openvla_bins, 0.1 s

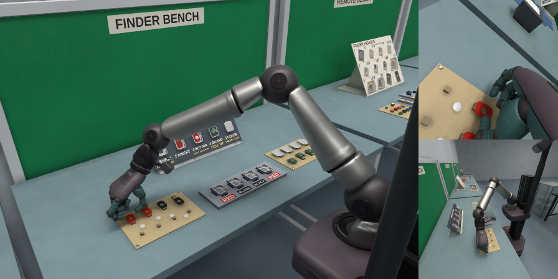R -222 214 912, 1 89 46, -80 28 -53, 19, tips 16 23 106, 17 71 108, 6 43 75, -9 40 66, -21 39 59. Base. Camera 625, -1 -89 -46

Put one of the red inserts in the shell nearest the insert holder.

128 130 130 128 128 128 44 127 126 128 127 130 129 128 128 128 127 127 130 128 127 129 128 128 128
